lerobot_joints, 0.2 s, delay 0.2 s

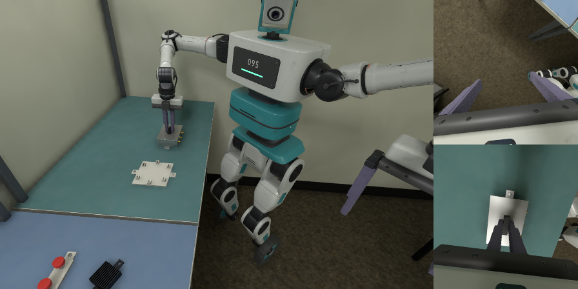R joints 85 75 -103 131 -103 78 10, 319 -299 52, 0 0 -100, -74 68 0, 15. L joints 8 117 -6 95 117 -89 2, 351 529 280, 0 0 -100, 0 -100 0, 128. Torso joints 368. Base. Camera 730 492 608, -54 -60 -59, -77 64 6
{"right_j1.pos": 84.8, "right_j2.pos": 74.9, "right_j3.pos": -102.9, "right_j4.pos": 131.1, "right_j5.pos": -103.0, "right_j6.pos": 77.7, "right_j7.pos": 10.3, "right_grip.pos": 12, "left_j1.pos": 7.5, "left_j2.pos": 116.9, "left_j3.pos": -6.5, "left_j4.pos": 94.9, "left_j5.pos": 116.7, "left_j6.pos": -89.5, "left_j7.pos": 1.6, "left_grip.pos": 100, "t1.pos": 368.5, "forward.pos": 0.0, "left.pos": 0.0, "turn_left.pos": 0.0}

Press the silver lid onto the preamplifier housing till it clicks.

{"right_j1.pos": 82.5, "right_j2.pos": 74.1, "right_j3.pos": -104.2, "right_j4.pos": 129.5, "right_j5.pos": -105.4, "right_j6.pos": 75.2, "right_j7.pos": 10.3, "right_grip.pos": 0, "left_j1.pos": 6.2, "left_j2.pos": 117.2, "left_j3.pos": -5.4, "left_j4.pos": 94.5, "left_j5.pos": 116.9, "left_j6.pos": -89.5, "left_j7.pos": 1.7, "left_grip.pos": 100, "t1.pos": 367.2, "forward.pos": 0.0, "left.pos": 0.1, "turn_left.pos": 0.0}
